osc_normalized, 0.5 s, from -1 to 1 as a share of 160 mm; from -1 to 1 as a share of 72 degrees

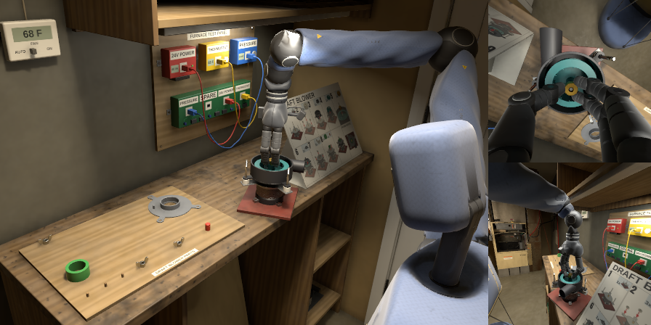R 630 -337 148, 0 1 -100, -46 89 1, 11, tips 0 -18 177, 15 16 178, -15 15 178. Base. Camera -30 583 654, 58 -70 -42, -76 -65 4

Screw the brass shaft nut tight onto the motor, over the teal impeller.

[-0.017, 0.001, 0.002, -0.004, 0.003, -0.707, 1.00, 0.000, 0.000, 0.000, 0.000, 0.000, 0.000, 0.000, 0.000, 0.000, 0.000, 0.000, 0.000]
